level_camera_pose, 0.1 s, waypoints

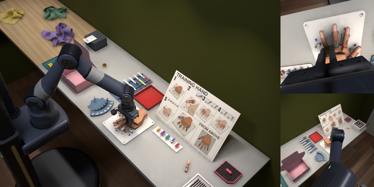R -72 1390 1122, 1 100 -1, -74 1 67, 14. Base. Camera 1444, -1 72 70, 100 1 0
R482847530501600499426501567014 B500500500

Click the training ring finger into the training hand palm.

R482848531501600499425501567000
